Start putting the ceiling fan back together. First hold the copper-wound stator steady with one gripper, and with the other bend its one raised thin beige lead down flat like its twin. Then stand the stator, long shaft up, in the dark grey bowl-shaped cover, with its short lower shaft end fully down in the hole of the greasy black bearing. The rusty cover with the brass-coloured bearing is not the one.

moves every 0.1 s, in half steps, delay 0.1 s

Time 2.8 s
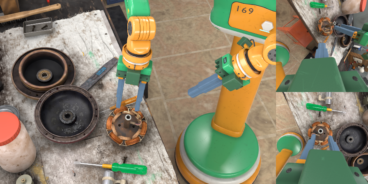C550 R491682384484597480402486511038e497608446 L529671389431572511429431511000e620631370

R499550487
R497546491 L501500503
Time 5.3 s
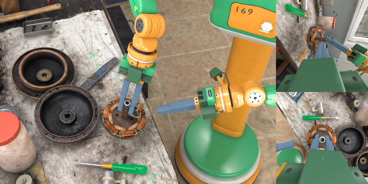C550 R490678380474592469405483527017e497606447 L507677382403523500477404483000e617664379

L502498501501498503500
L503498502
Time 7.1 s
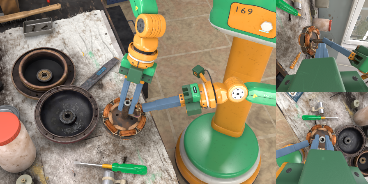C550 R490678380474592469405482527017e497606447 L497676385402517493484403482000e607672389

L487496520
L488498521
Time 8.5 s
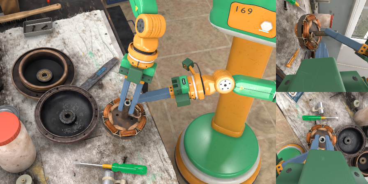C550 R490678380474592469405482527017e497606447 L493678392402517492484403482000e604675394

L582482507e567508487
L584484508e569504491
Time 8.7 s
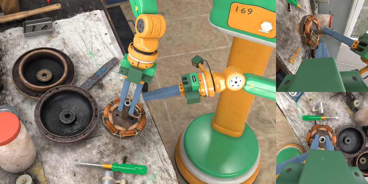C550 R490678380474592469405482527017e497606447 L501676393402517492484403482000e610676393

L574486509e562500494
L556488507e547498495
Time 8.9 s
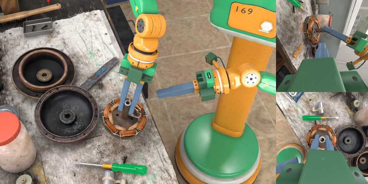C550 R490678380474592469405482527017e497606447 L510675393402517492484403482000e619677392

L540490505e534496496
L527494504e519496496
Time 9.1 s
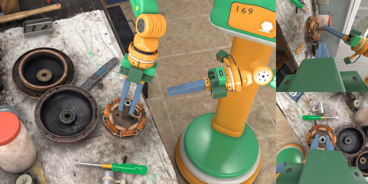C550 R490678380474592469405482527017e497606447 L517673394402517492484403482000e626677392

Le508498498
hold
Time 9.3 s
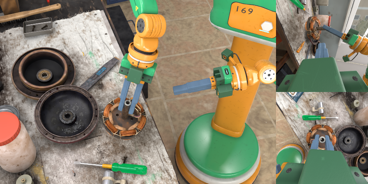C550 R490678380474592469405482527017e497606447 L519673394402517492484403482000e628677392

hold
hold
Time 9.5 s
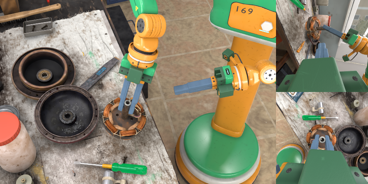C550 R490678380474592469405482527017e497606447 L519673394402517492484403482000e628677392

R490494508
R471496514
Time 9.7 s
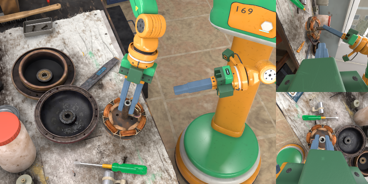C550 R489678380474592469405482527017e497607447 L519673394402517492485403482000e628677392

R448496520502500501500
R429496527
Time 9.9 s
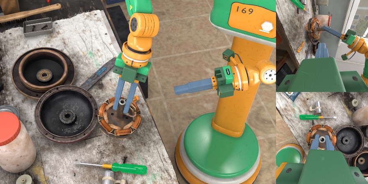C550 R483678382475592469405482526017e495608450 L519673394402517493485403482000e628677392

R418494532503502502500
R411492531
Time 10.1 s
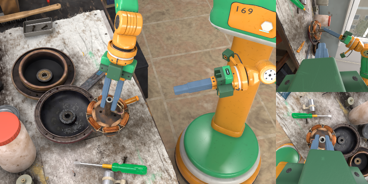C550 R476679384475592470405483526017e494610452 L519673394402517493484403482000e628677392

R412490530502504504500
R415488529502504504500
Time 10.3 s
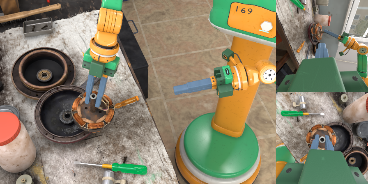C550 R465679387475592470405482527017e492612454 L519673394402517493484403482000e628677392

R426492527
R440500524502502504500
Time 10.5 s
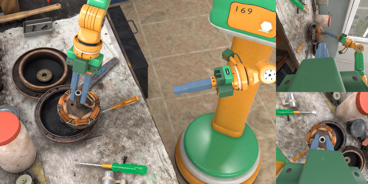C550 R453678390475592471405482527017e491616454 L519673394402517492484403482000e628677392

R463508519
R483512510
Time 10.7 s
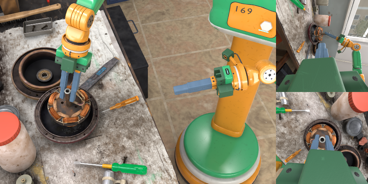C550 R448680391474592472406482528017e490617454 L519673394402517492484403482000e628677392

R498504506
hold
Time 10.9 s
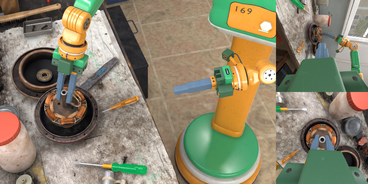C550 R446682392473592472406481528017e490619453 L519673394402517492484403482000e628677392

R508490503
hold
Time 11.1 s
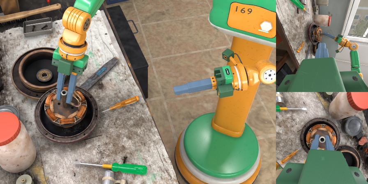C550 R447682392473592472406481528017e490619453 L519673394402517492485403482000e628677392

hold
hold
R506494502
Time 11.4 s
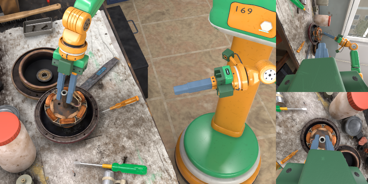C550 R447682392474592472406481528017e490619453 L519673394402517492484403482000e628677392

R504496501
R504498501
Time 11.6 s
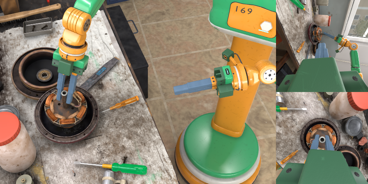C550 R447683391474592472406482528017e490619453 L519673394402517492484403482000e628677392

R504500501
R504502501
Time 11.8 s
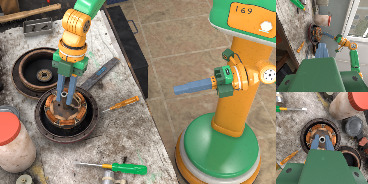C550 R446684391474592472406482528017e490620452 L519673394402517492484403482000e628677392

R506500502
R505500503
